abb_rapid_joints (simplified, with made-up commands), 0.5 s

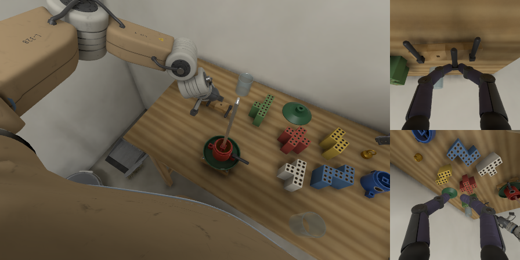R joints 126 53 -124 115 -58 9 21, 423 -298 231, 27 22 -94, -65 76 0, 20, tips 0 -19 146, 0 18 146. L joints 80 20 -109 89 -46 -40 52, 523 144 57, 59 -7 -81, 12 99 0, 8, tips 0 13 146, 0 -11 146. Torso joints 558. Base. Head 23 60. Camera 80 25 590, 46 20 -87, 39 -92 0
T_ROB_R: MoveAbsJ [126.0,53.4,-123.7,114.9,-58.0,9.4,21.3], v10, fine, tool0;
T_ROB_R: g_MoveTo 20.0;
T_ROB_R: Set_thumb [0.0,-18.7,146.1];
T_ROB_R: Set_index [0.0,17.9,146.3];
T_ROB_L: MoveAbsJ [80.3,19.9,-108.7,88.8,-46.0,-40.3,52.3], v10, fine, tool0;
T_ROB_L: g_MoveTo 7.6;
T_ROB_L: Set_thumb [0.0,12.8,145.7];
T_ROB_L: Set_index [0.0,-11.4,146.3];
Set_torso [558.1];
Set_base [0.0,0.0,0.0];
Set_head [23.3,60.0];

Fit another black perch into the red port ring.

T_ROB_R: Set_thumb [0.0,-18.0,146.1];
T_ROB_R: Set_index [0.0,18.0,146.3];
T_ROB_L: MoveAbsJ [87.6,33.0,-110.1,108.6,-38.8,-29.4,28.6], v200, fine, tool0;
T_ROB_L: g_MoveTo 0.0;
T_ROB_L: Set_thumb [0.0,4.7,142.6];
T_ROB_L: Set_index [0.0,0.7,141.2];
Set_base [0.0,-0.1,0.0];
